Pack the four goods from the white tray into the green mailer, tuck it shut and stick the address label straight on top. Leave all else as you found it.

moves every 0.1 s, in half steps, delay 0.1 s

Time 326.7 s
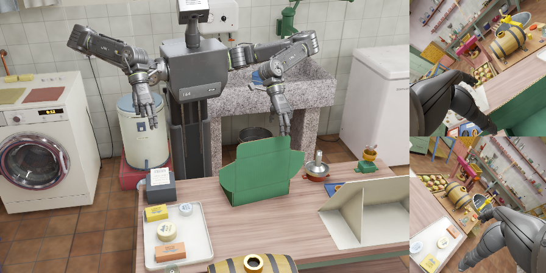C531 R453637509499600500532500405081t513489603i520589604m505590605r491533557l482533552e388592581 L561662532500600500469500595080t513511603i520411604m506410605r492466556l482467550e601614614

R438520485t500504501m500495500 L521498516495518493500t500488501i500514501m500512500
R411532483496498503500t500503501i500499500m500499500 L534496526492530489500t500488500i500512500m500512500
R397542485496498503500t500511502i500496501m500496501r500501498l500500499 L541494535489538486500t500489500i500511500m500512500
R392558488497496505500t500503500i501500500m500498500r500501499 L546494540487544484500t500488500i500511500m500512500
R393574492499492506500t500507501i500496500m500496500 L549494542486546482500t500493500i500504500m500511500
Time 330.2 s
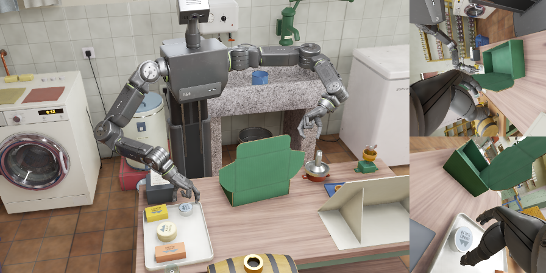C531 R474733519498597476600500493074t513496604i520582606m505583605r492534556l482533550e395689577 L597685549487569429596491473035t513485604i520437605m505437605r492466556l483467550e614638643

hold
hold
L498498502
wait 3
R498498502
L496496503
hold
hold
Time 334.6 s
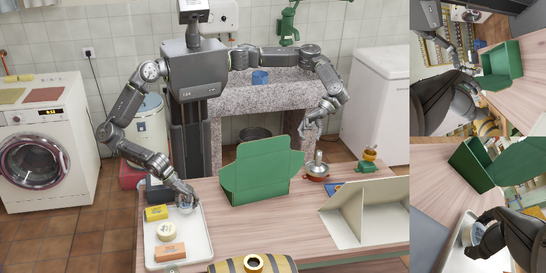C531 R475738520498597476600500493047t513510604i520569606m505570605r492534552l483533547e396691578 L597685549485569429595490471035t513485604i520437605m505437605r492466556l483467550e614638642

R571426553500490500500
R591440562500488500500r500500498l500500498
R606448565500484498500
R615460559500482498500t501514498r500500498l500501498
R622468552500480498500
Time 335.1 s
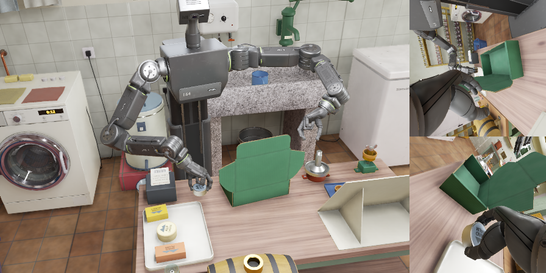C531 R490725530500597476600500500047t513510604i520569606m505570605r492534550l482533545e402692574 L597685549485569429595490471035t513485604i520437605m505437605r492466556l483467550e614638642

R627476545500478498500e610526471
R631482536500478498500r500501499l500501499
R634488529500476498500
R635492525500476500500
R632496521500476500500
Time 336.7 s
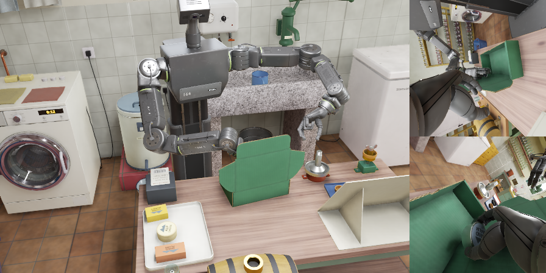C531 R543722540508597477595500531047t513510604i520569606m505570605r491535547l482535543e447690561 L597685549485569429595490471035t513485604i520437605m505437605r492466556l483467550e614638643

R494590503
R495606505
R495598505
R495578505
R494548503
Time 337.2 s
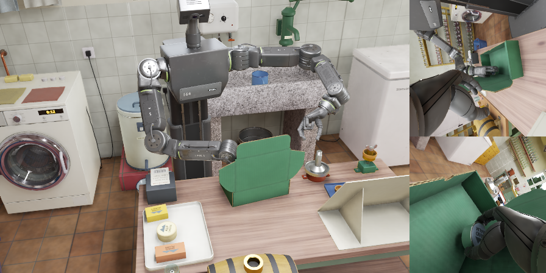C531 R542738541508597477595500531047t513510604i520569606m505570605r491535547l482535543e448695565 L597685549485569429595490471035t513485604i520437605m505437605r492466556l483467550e614638643

hold
hold
hold
Rt502514499r500501500
R498498500
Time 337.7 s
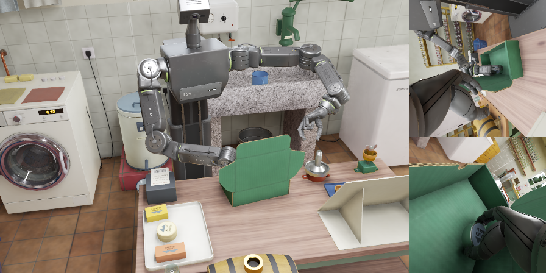C531 R542744541508597477595500531047t513510604i520569606m505570605r491535547l482535543e448696567 L597685549485569429595490471035t513485604i520437605m505437605r492466556l483467550e614638643

Rt501511500i500495500m500494499
Rt500504500i500498500m500498500
R498496500t499500500i500501500m500501500r500499500
R498494500t499499500i500501500m500502500
R498490502t499499500i500502500m500502500
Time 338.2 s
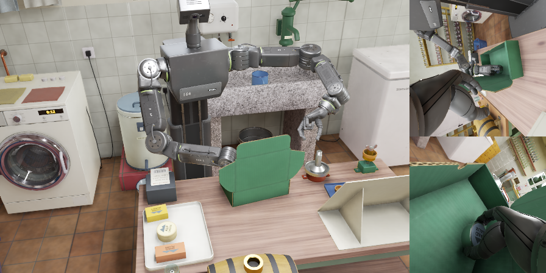C531 R542744541508597477595500531049t513509605i520570606m505571605r491536547l482535543e448696567 L597685549485569429595490471035t513485604i520437605m505437605r492466556l483467550e614638643

R498472502t500498500i500502500m500502500
R498450500t500496499i500504500m500504500
R496418501m500503500
R488396500500504500500m500501500r500500501l500500501
R455402497500516500500m500499500r500498503l500499502
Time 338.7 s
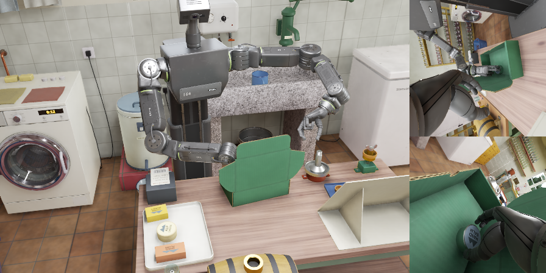C531 R542737541508597477595500531057t513505604i520574606m505575605r491535547l482535543e447695565 L597685549485569429595490471035t513485604i520437605m505437605r492466556l483467550e614638643

R417422494500528500500t500500501r500499505l501498505
R386454489500540500500
R369476487500546500500r500500502l500500503
R366490483500550498500r500500502l500500501
R368496479502550498500l500500501
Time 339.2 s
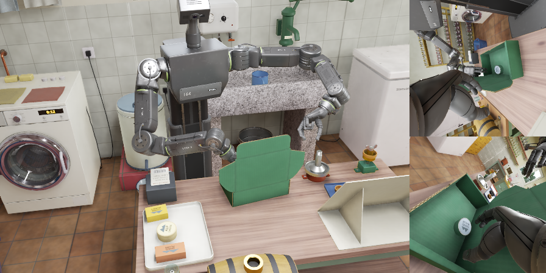C531 R528723539504597476599499513058t513504605i520575606m505574605r491534552l482533548e433694564 L597685549485569429595490471035t513485604i520437605m505437605r492466556l483467550e614638643

R371500474502552500500r500500502l500500501
R376502469500552500500r500500502l500500501
R383504464500552500500l500500501
R390504458500552500500
R398506448500552500500
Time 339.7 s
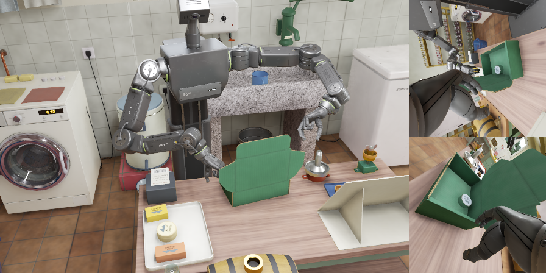C531 R503723534497597476598498479058t513504605i520575606m505574605r492534555l482533549e412695571 L597685549485569429595490471035t513485604i520437605m505437605r492466556l483467550e614638642

R407506441500552502500l501500501
R416510433500552502500
R422510425500550502500
R429512416498550502500
R435512407498550502500
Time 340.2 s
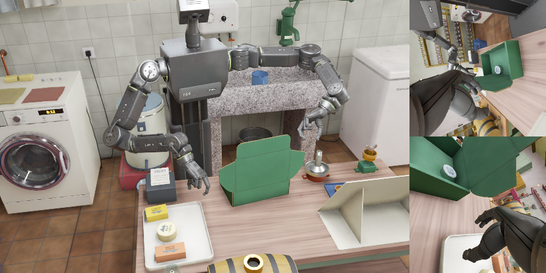C531 R484725521488597480583498444058t513504605i520575606m505574605r492534555l482533550e403694575 L597685549485569429595490471035t513485604i520437605m505437605r492466556l483467550e614638642

R442514399498552500500
R447514392500552500500
R451514385500552500500
R454516378500552502500
R459516373500550502500
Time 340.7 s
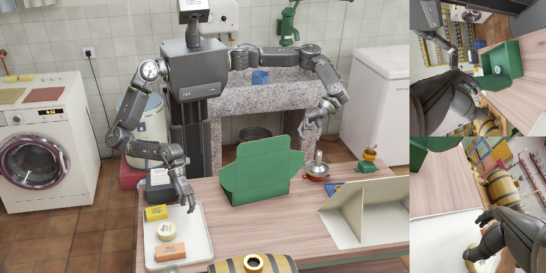C531 R472728500481597485558499419058t513504605i520575606m505574605r492534555l482533550e410694571 L597685549485569429595490471035t513485604i520437605m505437605r492466556l483467550e614638642

R462516369500550502500
R466516368500550502500
R469516372500548502500
R475514391498540500500
R480510416498530500500
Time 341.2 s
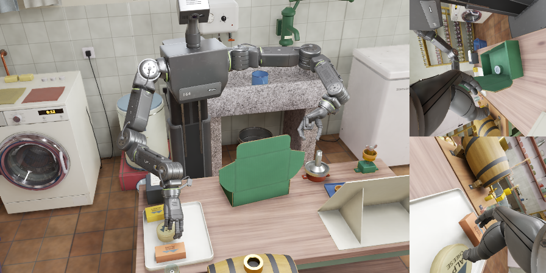C531 R465731477477597493530501405058t513504605i520575606m505574605r492534555l482533550e423691562 L597685549485569429595490471035t513485604i520437605m505437605r492466556l483467550e614638643

R488504447498518500500
hold
R496498491498504500500
hold
hold
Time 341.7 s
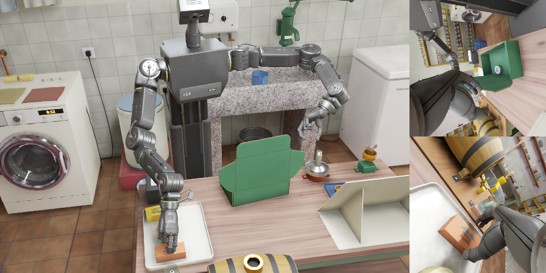C531 R463732465476597496517500401058t513504605i520575606m505574605r492534555l482533550e432685556 L597685549485569429595490471035t513485604i520437605m505437605r492466556l483467550e614638643

hold
R500520502t500503500i500499500m500498500l500500499
R498540502t500500499i500500499m500501500l500500499
R498552502t500504500i500499500m500498500
R496550503t500498500i500501500m500501500l500500501
R498536502t500498500
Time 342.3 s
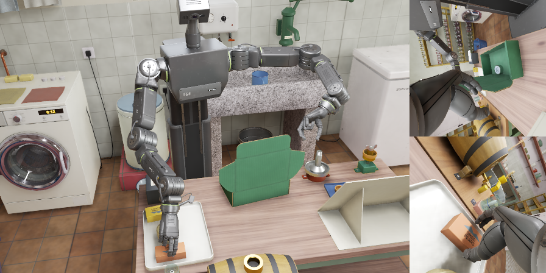C531 R463737465476597496517500401056t513506604i520574605m505574605r492534555l482533550e433686556 L597685549485569429595490471035t513485604i520437605m505437605r492466556l483467550e614638643

hold
hold
hold
hold
Rt500503500i500498500m500497500
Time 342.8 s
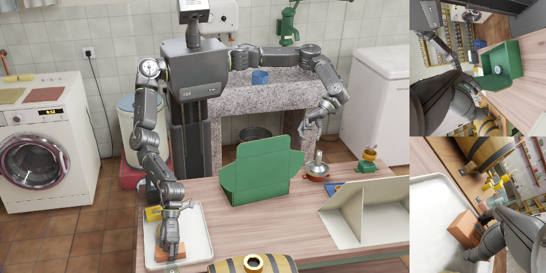C531 R463742465476597496517500401058t513504604i520575605m505574605r492534555l482533550e435686557 L597685549485569429595490471035t513485604i520437605m505437605r492466556l483467550e614638643

Rt500505500i500495500m500495500
Rt500505500m500495500
Rt500505500i500495500m500495500
Rt500505500i500495500m500495500
Rt500505500i500495500m500495500
Rt500499500i500495500m500499500
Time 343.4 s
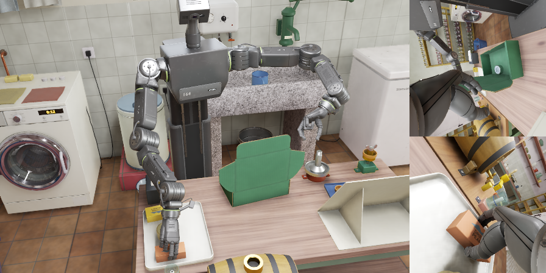C531 R463742465476597496517500401045t513510604i520568605m505568606r492534555l482533550e435686557 L597685549485569429595490471035t513485604i520437605m505437605r492466556l483467550e614638643

Rt500504500i500499500m500498499l500500499
Rt501510499i499498500m500496499r500500498l500500498
Rt501516498i499496499m500494498l501500498
R498494502t501514498i499494499r500500497l501500498
R498474502t500514498i500492499m500492498l501500498
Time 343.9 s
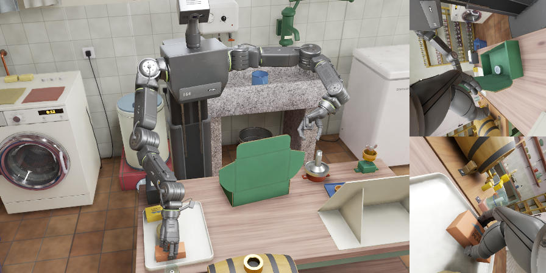C531 R463742465476597496517500401042t513512604i520567606m505566605r492534554l482533549e435686557 L597685549485569429595490471035t513485604i520437605m505437605r492466556l483467550e614638643

R499452506500498500500r500500498
R505434527500490500500r500500498l500500498
R515430554498480500500
R523442589498470500500t501514498r500500498l500500498
R531458616498460498500e416534551
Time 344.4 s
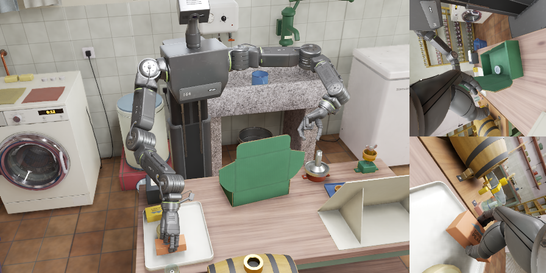C531 R464733468476597495521500402041t512512604i520566605m506566605r492534551l482533546e430688558 L597685549485569429595490471035t513485604i520437605m505437605r492466556l483467550e614638643

R535472630498454498500r500501498l500501498e415532555
R538480635498450498500e419524554
R542482632497450496500
R543482630497450496500r500501499l500501499
R544480624497450496500
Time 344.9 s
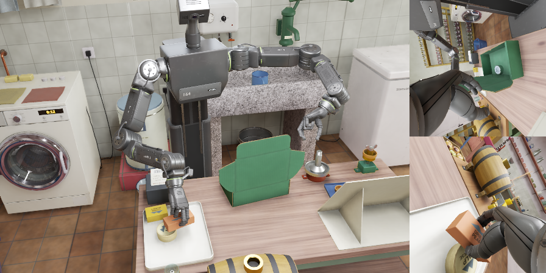C531 R471727491480597485548497412041t513512604i520566605m506566605r492534549l482534544e414694569 L597685549485569429595490471035t513485604i520437605m505437605r492466556l483467550e614638643

R545480620497450496500
R549480615497450494500
R554480610497450494500i499493499m499492499r500501499
R557480603499450494500
R562482598499448496500
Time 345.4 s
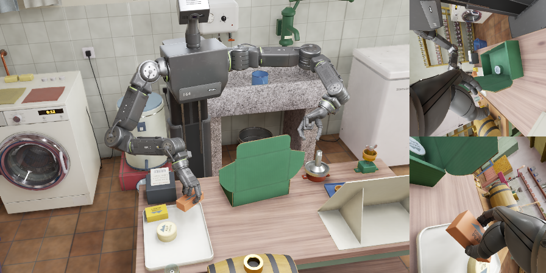C531 R481723514488597477574493433041t513512604i520566605m505566605r492535548l482535543e405695576 L597685549485569429595490471035t513485604i520437605m505437605r492466556l483467550e614638642

R569482593499448496500
R578484587500448498500
R587484583500450498500
R594486578502450502500
R602490574503450504500
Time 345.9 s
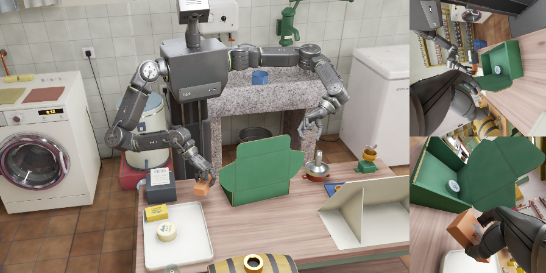C531 R495720531498596474592492462041t513512604i520566605m505566605r492536547l482535543e406695576 L597685549485569429595490471035t513485604i520437605m505437605r492466556l483467550e614638642

R609492571503450506500
R613496568502452508500
R614498562502454510500
R598498552500462508500
R577498540499470506500e574488471
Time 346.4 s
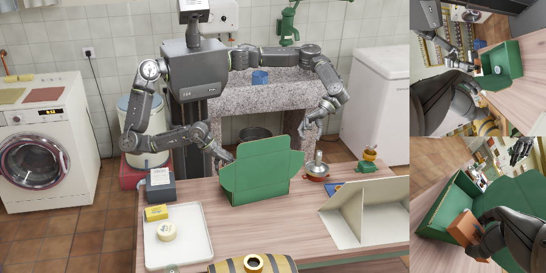C531 R517720544502597475600497494041t513512604i520566605m505566605r492536547l482535543e423697569 L597685549485569429595490471035t513485604i520437605m505437605r492466556l483467550e614638642

R546498526501482504500e544486477
R521498514
R507498507
hold
hold
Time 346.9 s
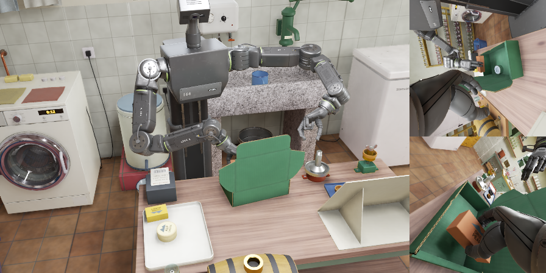C531 R527720549501597476600500507041t513512604i520566605m505566605r492536547l482535543e432695565 L597685549485569429595490471035t513485604i520437605m505437605r492466556l483467550e614638642

hold
R496518501
R496540501500498500500
R496566503
R496582503
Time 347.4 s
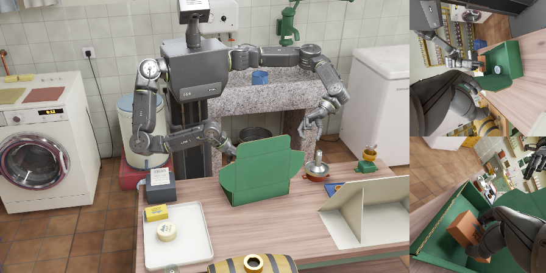C531 R527723549502597476600500507041t513512604i520566605m505566605r492536547l482535543e432696566 L597685549485569429595490471035t513485604i520437605m505437605r492466556l483467550e614638643

R496586503
R496580503498498498500
R496566503
R496552503
hold
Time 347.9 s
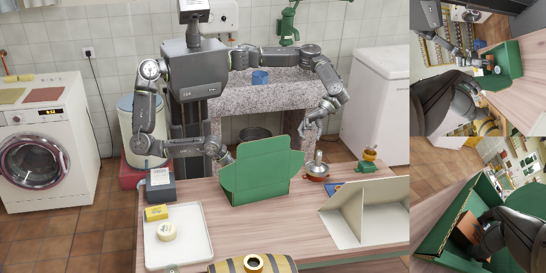C531 R527740550502597476600500509041t513512604i520566605m505566605r492536547l482535543e430700571 L597685549485569429595490471035t513485604i520437605m505437605r492466556l483467550e614638642

R496516501500500500500
hold
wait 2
R498498502
Rt500511499i500495500m500495499
Rt500504500i500498500m500498500
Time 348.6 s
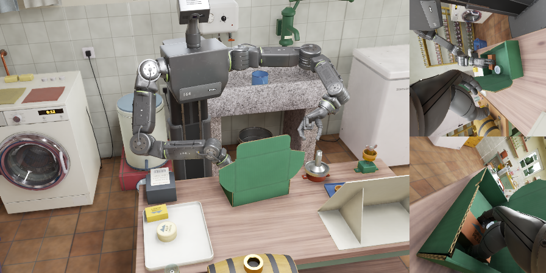C531 R527742550502597476600500509041t513512604i520566605m505566605r492536547l482535543e430700572 L597685549485569429595490471035t513485604i520437605m505437605r492466556l483467550e614638642

R498496500t500499500i500501500m500501500
R498494500t500499500m500501500
R498490500t500499500i500502500m500502500
R498474500t500498500i500502500m500502500
R496452501t500496500i500504500m500504500
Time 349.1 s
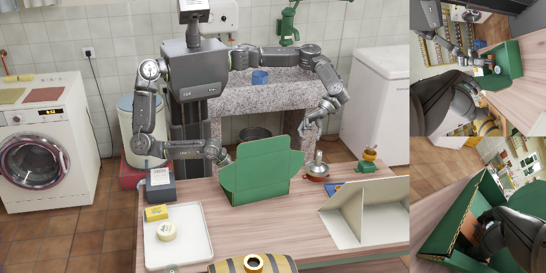C531 R527741550502597476600500509045t513510605i520568605m505568606r492536547l482535543e431700571 L597685549485569429595490471035t513485604i520437605m505437605r492466556l483467550e614638642

R494420499t500497500r500499501l500500501
R485400495500506500500t500499500r500498503l501498502
R460410481501518496500r500498505l500499504
R432434466501530494500l500499503
R408464455500540492500
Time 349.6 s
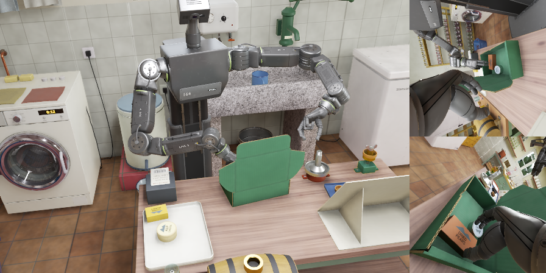C531 R525727549502597476600499505052t513507605i520571605m505571606r492534550l482533545e429697568 L597685549485569429595490471035t513485604i520437605m505437605r492466556l483467550e614638642

R394486449498546492500r500500502l500500501
R390500446498548492500l500500501
R387508444498550492500r500500502l500500501
R385514445497550494500r500500502l501500503
R385518445497550496500
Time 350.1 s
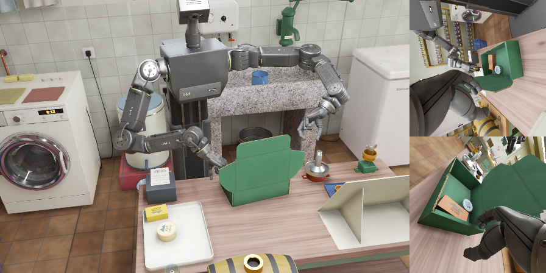C531 R506724539500597475597494476052t513507605i520571605m505571606r492534554l482533548e412696573 L597685549485569429595490471035t513485604i520437605m505437605r492466556l483467550e614638642

R386522447498550498500
R386524449498550498500
R389524450500550500500
R391524454500550502500
R394522457500550502500
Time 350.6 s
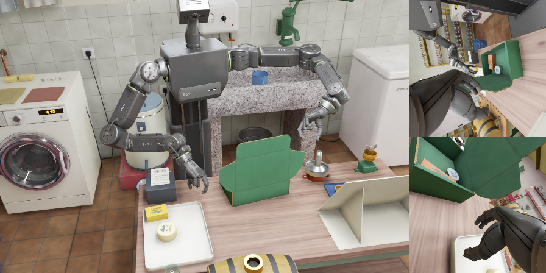C531 R484728528494597475583491445052t513507605i520571605m505571606r492534555l482533550e398694581 L597685549485569429595490471035t513485604i520437605m505437605r492466556l483467550e614638642

R399522460501550504500
R401518464503550504500
R406516467503550506500
R411510470505550505500
R416506476505550505500
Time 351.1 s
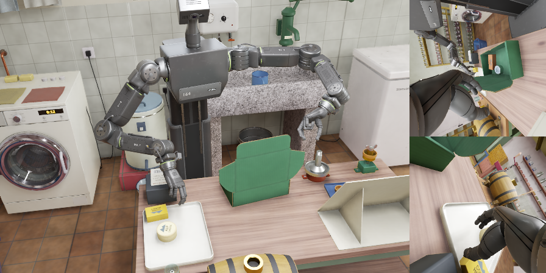C531 R464732520485597480561493421052t513507605i520571605m505571606r492534555l482533550e392693586 L597685549485569429595490471035t513485604i520437605m505437605r492466556l483467550e614638642

R422502478507548505500
R430498483507546505500
R442496487507538503500
R456496492505530503500
hold
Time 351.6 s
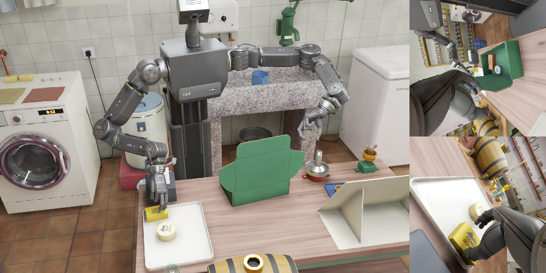C531 R449733516478597491533498406052t513507605i520571605m505571606r492534555l482533550e390693588 L597685549485569429595490471035t513485604i520437605m505437605r492466556l483467550e614638642

R485498499500510502500
L498498502
hold
hold
R498518502t500497500i500503500m500503500
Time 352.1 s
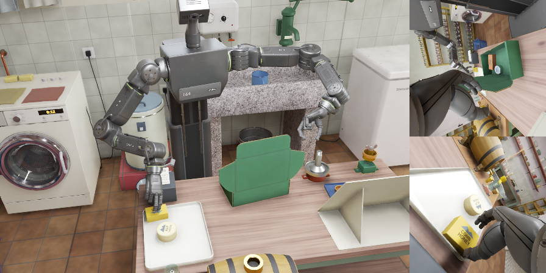C531 R445732515476597494525500403052t513507605i520571605m505571606r492534555l482533550e391693588 L597685549485569429595490471035t513485604i520437605m505437605r492466556l483467550e614638642

R500538502t500493500i500507500m500507500
R500550502
R500550502
R498536502
hold
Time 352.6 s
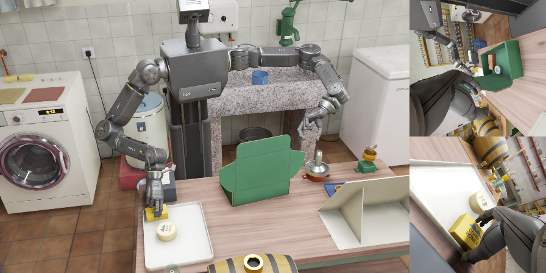C531 R446740515476597494525500403065t513500605i520578605m505578606r492534555l482533550e392695590 L597685549485569429595490471035t513485604i520437605m505437605r492466556l483467550e614638642

R498506502500500500500
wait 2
Rt500502500i500498500m500498500
Rt500504500i500496500m500496500
Rt500504500i500496500
Rt500504500i500499500m500499500
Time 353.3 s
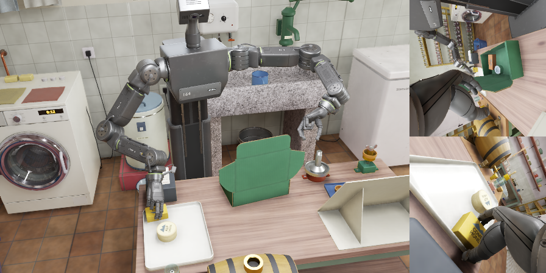C531 R446741516476597494525500403061t513503605i520576605m505576606r492534555l482533550e393695590 L597685549485569429595490471035t513485604i520437605m505437605r492466556l483467550e614638642

Rt500504500i500501500m500501500
Rt500504500
Rt500504500
Rt500504500
Rt500504500
Rt500504500
hold
Rt500503500
Rt500499500
Rt500504499i500497500m500497499l500500499
